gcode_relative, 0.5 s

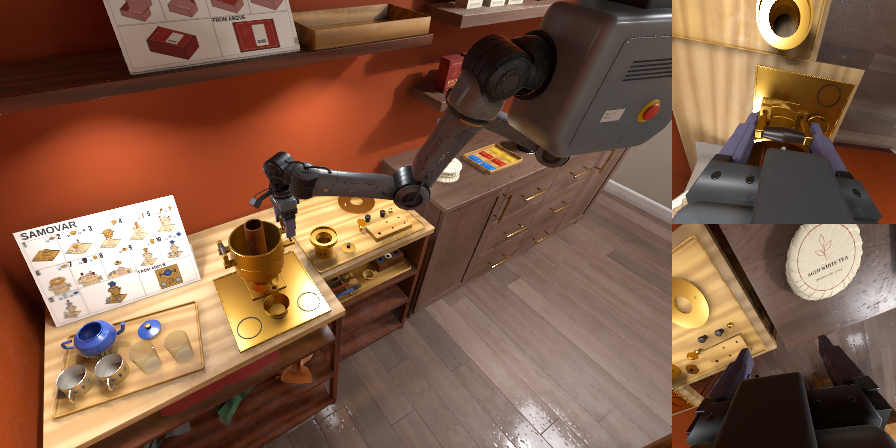R 464 1 1054, 0 0 -100, 0 -100 0, 94. L 229 675 1009, -1 0 -100, -97 -23 1, 71. Base. Camera -565 763 1732, 71 -22 -67, -28 -96 3

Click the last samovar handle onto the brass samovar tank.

T2 G91 G1 X-0.2 Y0.1 Z-12.4 A0.0 B0.0 C0.0 S60.0
